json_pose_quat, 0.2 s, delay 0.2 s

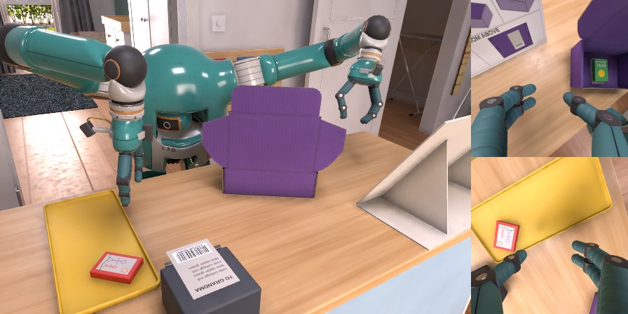R 580 -178 913, -2 -7 -100, -98 20 1, 70, tips 0 -44 145, 12 42 146, -12 42 146. L 444 427 972, 26 -27 -93, -35 -92 17, 42, tips 0 30 146, 12 -29 146, -12 -29 146. Base. Camera 1222 -171 1269, -86 28 -42, 30 95 3
{"right": {"position": [0.580, -0.178, 0.913], "rotation": [0.030, 0.633, -0.773, 0.019], "gripper": 0.070, "thumb": [0.000, -0.044, 0.145], "index": [0.012, 0.042, 0.146], "middle": [-0.012, 0.042, 0.146]}, "left": {"position": [0.444, 0.427, 0.972], "rotation": [0.116, 0.967, -0.164, 0.154], "gripper": 0.042, "thumb": [0.000, 0.030, 0.146], "index": [0.012, -0.029, 0.146], "middle": [-0.012, -0.029, 0.146]}, "base": [0.000, 0.000, 0.000]}

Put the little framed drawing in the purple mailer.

{"right": {"position": [0.668, -0.210, 0.910], "rotation": [0.031, 0.529, -0.848, 0.018], "gripper": 0.071, "index": [0.012, 0.043, 0.146], "middle": [-0.012, 0.043, 0.146]}, "left": {"rotation": [0.117, 0.967, -0.164, 0.154], "index": [0.012, -0.030, 0.147], "middle": [-0.012, -0.030, 0.147]}}
